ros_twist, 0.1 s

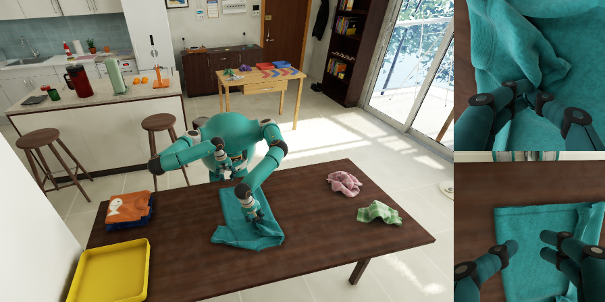R 338 -76 110, 0 17 -99, 0 99 17, 25, tips 0 -22 146, 12 20 146, -12 20 146. L 587 12 37, -5 30 -95, 12 -95 -30, 0, tips 0 5 147, 12 -5 148, -12 -7 148. Base. Camera 1273 -232 959, -81 14 -58, 20 98 -5

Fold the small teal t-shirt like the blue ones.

right_twist: {linear: {x: 0.000, y: 0.000, z: 0.000}, angular: {x: 0.00, y: 0.00, z: 0.00}}
right_gripper: {position: 0.025}
right_thumb: {thumb_x: 0.000, thumb_y: 0.000, thumb_z: 0.000}
right_index: {index_x: 0.000, index_y: 0.000, index_z: 0.000}
right_middle: {middle_x: 0.000, middle_y: 0.000, middle_z: 0.000}
left_twist: {linear: {x: -0.007, y: -0.018, z: -0.003}, angular: {x: 0.39, y: 0.18, z: -0.45}}
left_gripper: {position: 0.000}
left_thumb: {thumb_x: 0.000, thumb_y: 0.000, thumb_z: 0.000}
left_index: {index_x: 0.000, index_y: 0.000, index_z: 0.000}
left_middle: {middle_x: 0.000, middle_y: 0.000, middle_z: 0.000}
cmd_vel: {linear: {x: 0.000, y: 0.000}, angular: {z: 0.00}}
